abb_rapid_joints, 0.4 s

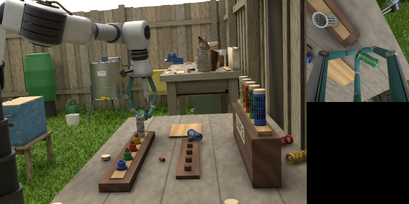R joints 71 12 -89 92 72 -82 -36, 541 109 871, -1 10 -100, -44 89 9, 20, tips 0 -13 197, 17 7 199, -16 7 199. Torso joints 427. Base. Camera 844 -1109 1119, -21 96 -16, 98 20 -7
MoveAbsJ [71.0,12.2,-89.0,92.1,71.9,-82.3,-36.3], vmax, fine, tool0;
g_MoveTo 19.5;
Set_thumb [0.0,-12.7,197.4];
Set_index [17.0,7.2,198.7];
Set_middle [-16.0,6.6,198.9];
Set_torso [427.0];
Set_base [0.0,0.0,0.0];

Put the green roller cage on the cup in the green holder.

MoveAbsJ [68.6,26.4,-76.6,103.2,78.0,-81.0,-7.7], vmax, fine, tool0;
g_MoveTo 4.9;
Set_thumb [0.0,-12.5,197.4];
Set_index [9.4,5.7,196.9];
Set_middle [-9.3,5.2,196.8];
Set_base [0.1,0.0,0.0];
